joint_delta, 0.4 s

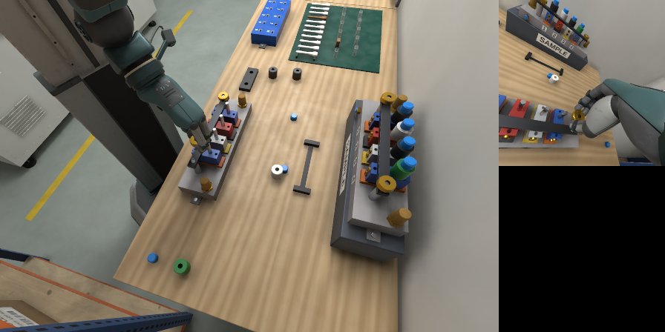R joints 0 65 140 -62 0, 383 15 134, 1 0 -100, 100 -1 1, 20, tips 15 28 124, 22 63 126, 4 63 125. Torso joints 884. Base. Camera 679 -115 524, -37 34 -86, 73 68 -5

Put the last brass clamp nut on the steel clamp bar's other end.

R544556469475495486t501515496i499489497m500494498 B500500500
